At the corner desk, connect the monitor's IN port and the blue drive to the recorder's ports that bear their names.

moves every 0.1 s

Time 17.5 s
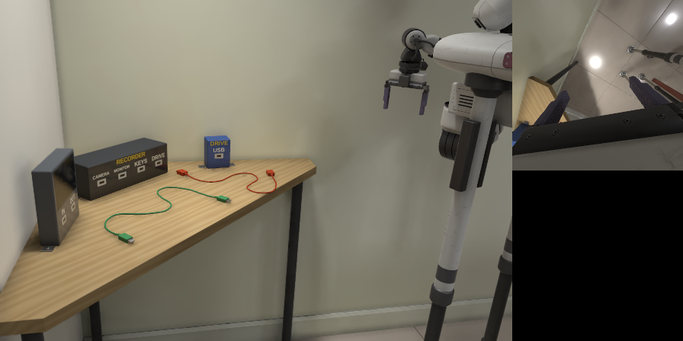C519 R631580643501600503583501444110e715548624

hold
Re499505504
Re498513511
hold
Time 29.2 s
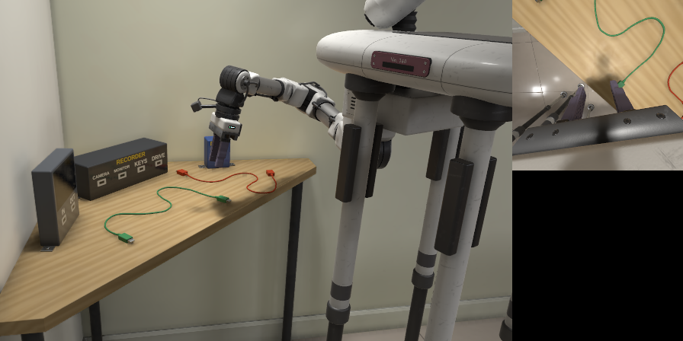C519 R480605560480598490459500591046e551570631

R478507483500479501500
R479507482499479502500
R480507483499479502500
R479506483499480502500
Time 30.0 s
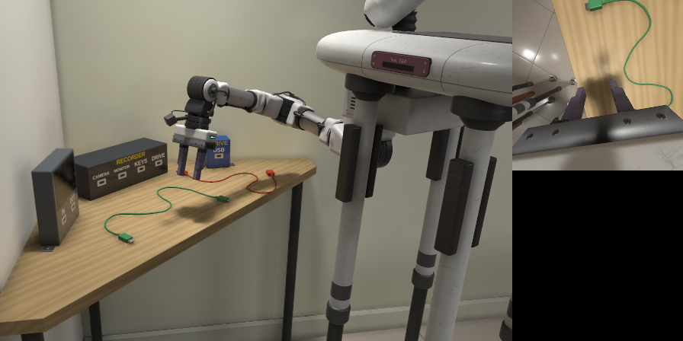C519 R463611546487597478415501553046e532578623

R480507483499480502500
R480507483499480501500
R480506483498480501500
R480506483498479501500
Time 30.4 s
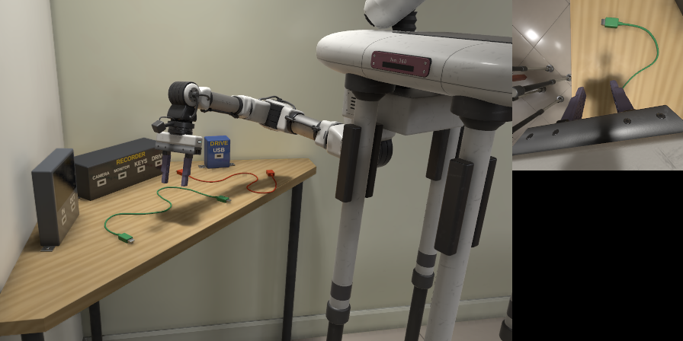C519 R455614539492596473404500528046e523581617

R480507483498479501500
R480507483499479501500
R480507483499480501500
R480507484498480500500
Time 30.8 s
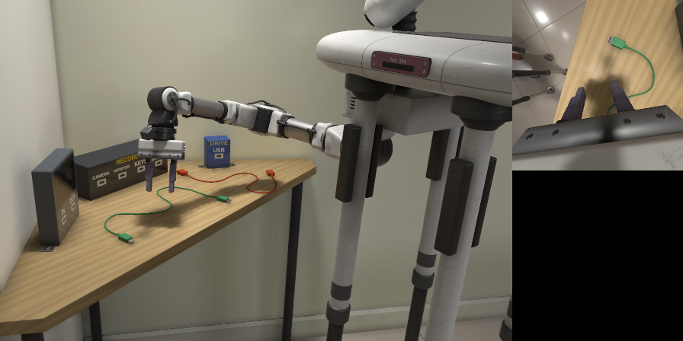C519 R447617533500595470400500499046e514583609

R480507484498480500500
R480507484498479500500
R480507484499479501500
R480507484499480500500
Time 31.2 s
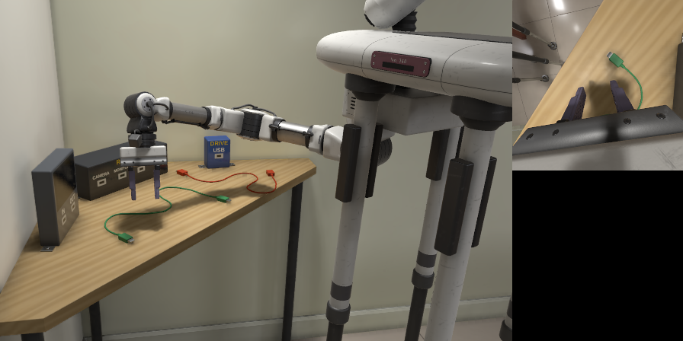C519 R439620526510595469404500470046e506585598

R480507484499480500500
R480507484498479500500
R481507484498479500500
R481508484499480500500
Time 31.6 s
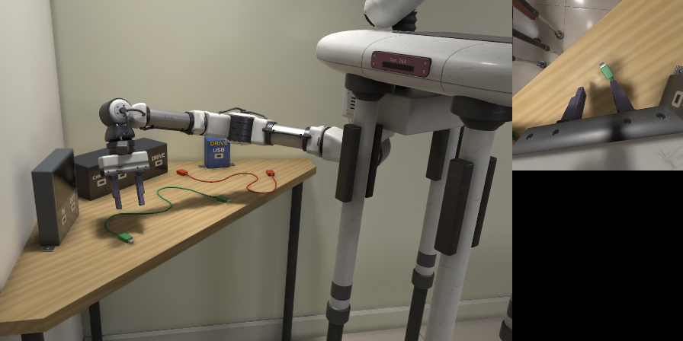C519 R432622520519594471417500445046e498584584

R483510485499480500500
R486513486499480500500
R492516488499482500500
R497517491500486500500
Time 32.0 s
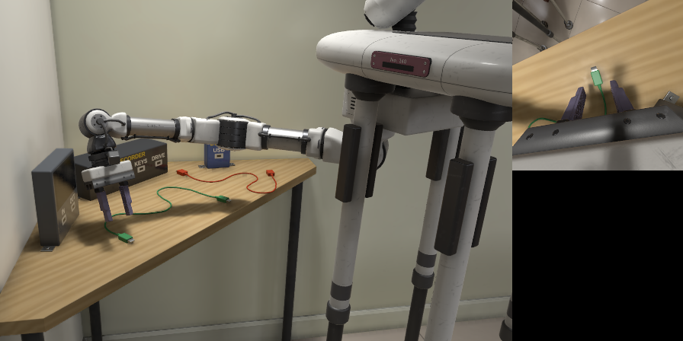C519 R427628515527593476434500425046e492584568

R500514495500491500500
R501509498500495501500
R501504499500497501500
R500502500
